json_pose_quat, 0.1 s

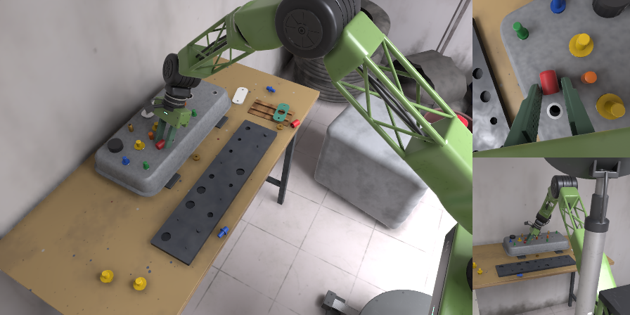R 1021 39 90, 9 50 -86, 98 -18 0, 30. Camera 459 569 933, 31 -55 -77, -87 -49 0
{"arm": {"position": [1.021, 0.039, 0.090], "rotation": [0.168, -0.741, -0.619, -0.199], "gripper": 0.030}}

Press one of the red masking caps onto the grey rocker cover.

{"arm": {"position": [1.021, 0.039, 0.099], "rotation": [0.167, -0.740, -0.621, -0.196]}}
